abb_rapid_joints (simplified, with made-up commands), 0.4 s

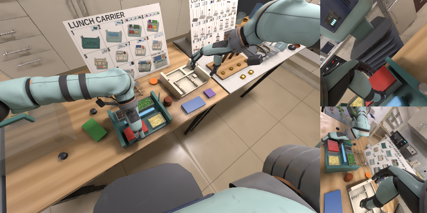R joints 121 106 -106 125 126 -52 1, 451 -281 213, 0 0 -100, 67 74 0, 56, tips 12 5 105, 18 73 106, 3 73 105. L joints 89 34 -81 100 143 -90 -58, 347 -3 48, 0 2 -100, 96 29 0, 47, tips 13 -7 104, 18 -66 105, 4 -67 105. Torso joints 169. Base. Camera 181 -24 506, 47 -19 -86, -28 -96 6
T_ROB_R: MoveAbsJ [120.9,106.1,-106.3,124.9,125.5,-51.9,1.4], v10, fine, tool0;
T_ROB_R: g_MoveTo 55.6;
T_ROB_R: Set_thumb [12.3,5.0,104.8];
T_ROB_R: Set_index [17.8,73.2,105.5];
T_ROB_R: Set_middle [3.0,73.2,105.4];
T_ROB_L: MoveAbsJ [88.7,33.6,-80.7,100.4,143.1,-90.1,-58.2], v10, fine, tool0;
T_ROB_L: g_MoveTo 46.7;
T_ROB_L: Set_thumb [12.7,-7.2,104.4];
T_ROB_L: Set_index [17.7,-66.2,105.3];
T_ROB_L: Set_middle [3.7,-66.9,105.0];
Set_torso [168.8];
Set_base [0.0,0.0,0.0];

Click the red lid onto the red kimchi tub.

T_ROB_R: MoveAbsJ [120.9,106.1,-106.3,124.8,125.6,-51.9,1.3], v10, fine, tool0;
T_ROB_R: g_MoveTo 55.4;
T_ROB_R: Set_thumb [12.2,5.2,104.7];
T_ROB_R: Set_index [17.0,73.4,105.5];
T_ROB_R: Set_middle [3.1,73.3,105.4];
T_ROB_L: MoveAbsJ [88.5,33.4,-80.8,100.2,142.7,-89.9,-58.3], v10, fine, tool0;
T_ROB_L: g_MoveTo 31.7;
T_ROB_L: Set_thumb [13.7,-27.1,101.7];
T_ROB_L: Set_index [17.2,-53.3,103.4];
T_ROB_L: Set_middle [3.8,-59.5,103.5];
Set_base [0.1,0.2,0.0];
